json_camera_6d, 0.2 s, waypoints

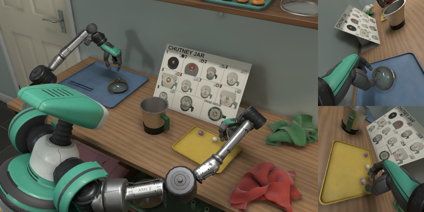R 270 141 1199, 0 81 59, -32 -56 77, 29, tips 14 25 125, 23 69 126, 6 68 125, -10 40 66, -21 39 59. L -232 -194 1555, -1 82 58, -98 -14 17, 16, tips 15 -25 124, 15 -68 125, 6 -44 74, -10 -40 66, -21 -39 60. Base. Camera 878, 0 -81 -58
{"right": {"position": [0.270, 0.141, 1.199], "rotation": [-0.947, 0.191, -0.258, -0.321, -0.556, 0.767], "gripper": 0.029, "thumb": [0.014, 0.025, 0.125], "index": [0.023, 0.069, 0.126], "middle": [0.006, 0.068, 0.125], "ring": [-0.010, 0.040, 0.066], "little": [-0.021, 0.039, 0.059]}, "left": {"position": [-0.232, -0.194, 1.555], "rotation": [-0.220, 0.559, -0.799, -0.975, -0.135, 0.174], "gripper": 0.016, "thumb": [0.015, -0.025, 0.124], "index": [0.015, -0.068, 0.125], "middle": [0.006, -0.044, 0.074], "ring": [-0.010, -0.040, 0.066], "little": [-0.021, -0.039, 0.060]}, "base": [0.000, 0.000, 0.000]}

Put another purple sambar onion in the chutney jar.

{"right": {"position": [0.273, 0.148, 1.202], "rotation": [-0.947, 0.196, -0.254, -0.321, -0.551, 0.770], "gripper": 0.028, "thumb": [0.014, 0.025, 0.125], "index": [0.023, 0.069, 0.126], "middle": [0.006, 0.068, 0.125], "ring": [-0.010, 0.040, 0.066], "little": [-0.021, 0.039, 0.060]}, "left": {"position": [-0.232, -0.194, 1.554], "rotation": [-0.221, 0.560, -0.799, -0.975, -0.135, 0.175], "gripper": 0.016, "thumb": [0.015, -0.025, 0.124], "index": [0.015, -0.068, 0.125], "middle": [0.006, -0.044, 0.074], "ring": [-0.010, -0.040, 0.066], "little": [-0.021, -0.039, 0.059]}, "base": [0.000, 0.000, 0.001]}
